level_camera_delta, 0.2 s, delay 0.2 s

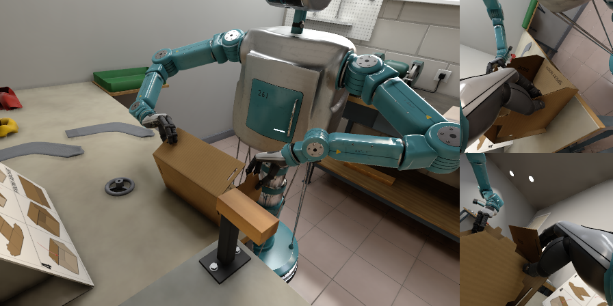R -145 416 714, 48 56 -68, 30 -83 -47, 44, tips 15 17 124, 20 76 125, 4 76 125. L 125 487 633, -30 93 -20, 73 9 -67, 0, tips 15 -40 124, 22 -52 125, 4 -52 124. Base. Camera 588, 5 52 85, 100 -9 0

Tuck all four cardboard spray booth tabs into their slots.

R505499506501500500498t500500500i501496500m500499500 L500511499500500499501t503473487i497521490m501506496 B500500500
